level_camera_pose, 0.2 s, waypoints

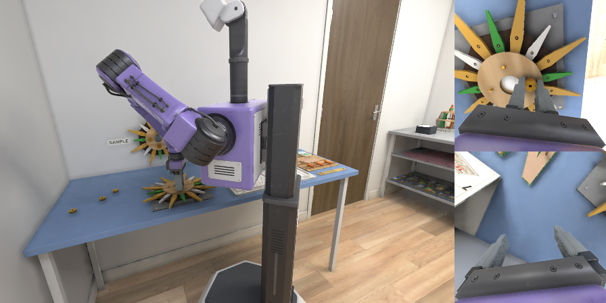R -178 378 1176, 0 100 0, -38 0 -92, 94. L -213 405 837, -1 100 0, 2 0 -100, 23. Base. Camera 455, -1 29 96, 100 2 0
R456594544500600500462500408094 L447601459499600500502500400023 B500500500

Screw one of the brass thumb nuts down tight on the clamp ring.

L447602459500600500443500418017
